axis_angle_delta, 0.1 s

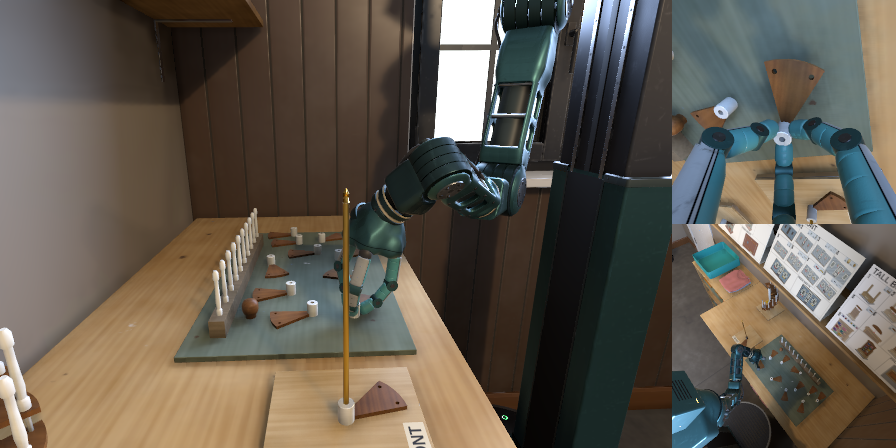R 426 237 47, 26 5 -97, -62 77 -13, 12, tips 0 -15 152, 12 7 152, -12 7 152. Base. Camera 473 779 337, -3 -96 -28, -100 3 -1

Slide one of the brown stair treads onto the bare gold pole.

position: 0.1 0.6 2.5; rotation: 0.75 -0.45 0.49 2.2; gripper: 0.0; thumb: 0.0 1.0 -0.4; index: -1.2 -0.7 -0.7; middle: 1.2 -0.7 -0.7
base: 0.0 0.0 0.0
